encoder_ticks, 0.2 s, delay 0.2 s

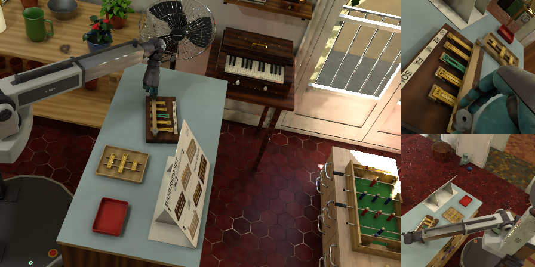R joints -39 84 289 -28 -110 131, 657 355 71, 1 0 -100, -11 -99 0, 33, tips 15 24 122, 24 72 123, 7 71 123, -9 31 78, -18 32 70. Torso joints 693. Base. Camera 588 -1172 1584, 14 64 -75, 99 -5 14
1609,3009,289,1732,795,3544,33,15,24,122,24,72,123,7,71,123,-9,31,78,-18,32,70,693,0,0,2048

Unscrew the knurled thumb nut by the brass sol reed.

1609,3008,289,1728,795,3531,18,15,30,122,24,64,123,7,63,123,-9,31,78,-18,33,71,692,0,0,2048
